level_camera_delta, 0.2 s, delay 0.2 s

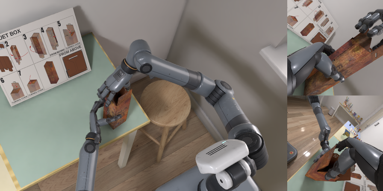R 54 1198 618, 0 100 1, -77 1 -63, 94, tips 17 -9 123, 29 102 125, 6 102 125, -18 102 122. L 39 1329 619, 76 1 64, 64 2 -76, 74, tips 16 3 124, 27 -88 125, 6 -87 125, -16 -87 121. Base. Camera 1482, 12 88 46, 99 -13 0

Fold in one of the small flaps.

R482522485500500500499t500501501i500500500m500500500r500500500 L500501500500500500485t499489502i500503500m500507499r500504500 B500500500
